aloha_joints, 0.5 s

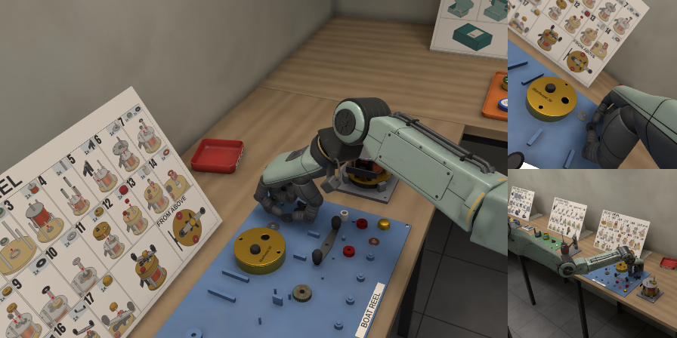R joints -5 37 57 19 -62 -33, 786 138 4, 0 0 -100, 84 55 0, 7, tips 22 37 128, 24 74 130, 8 53 79, -13 49 71. Torso joints 623. Base. Camera 185 474 635, 73 -33 -60, -47 -88 -8
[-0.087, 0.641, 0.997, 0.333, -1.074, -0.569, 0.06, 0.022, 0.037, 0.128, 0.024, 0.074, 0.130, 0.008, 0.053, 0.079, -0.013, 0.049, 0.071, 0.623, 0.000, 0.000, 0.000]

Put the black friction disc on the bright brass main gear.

[-0.013, 0.684, 1.211, 0.341, -1.341, -0.551, 0.00, 0.022, 0.041, 0.127, 0.025, 0.070, 0.129, 0.008, 0.054, 0.078, -0.013, 0.050, 0.069, 0.623, 0.000, 0.000, 0.000]
